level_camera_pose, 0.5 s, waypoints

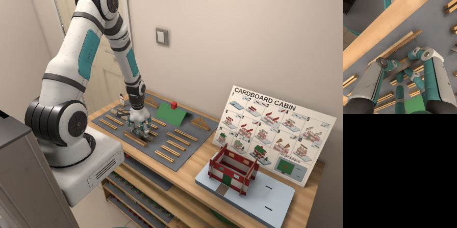R -162 736 867, 0 100 0, 61 0 79, 20, tips 0 -16 147, 41 -13 147, 11 15 146, -11 15 146, -41 -13 147. Base. Camera 1577, -1 59 81, 100 1 0
R459684467500600500561500579020t500500500i500500500m500500500r500500500l500500500 B500500500

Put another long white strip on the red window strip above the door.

R459684467500600500561500579004t500510499m496494499r504494499
